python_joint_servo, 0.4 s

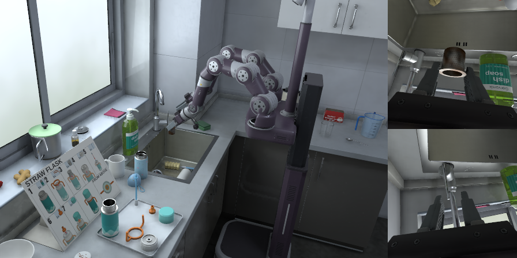R joints 11 47 29 84 -48 -35 21, 619 -204 160, 71 29 -64, -36 93 2, 34. L joints -16 40 34 89 1 -26 0, 568 41 148, 65 -19 -74, 28 96 0, 48. Torso joints 827. Base. Camera -54 1764 995, 25 -87 -42, -95 -30 6
right.servo_j([0.196, 0.818, 0.498, 1.469, -0.835, -0.608, 0.368])
right.gripper.move(0.034)
left.servo_j([-0.285, 0.696, 0.596, 1.553, 0.010, -0.449, -0.006])
left.gripper.move(0.048)
torso.move(0.827)
base.move(0.000, 0.000, 0.000)

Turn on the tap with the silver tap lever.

right.servo_j([0.195, 1.091, 0.367, 1.212, -1.011, -0.616, 0.505])
left.servo_j([-0.357, 1.018, 0.457, 1.202, 0.005, -0.269, -0.003])
left.gripper.move(0.038)
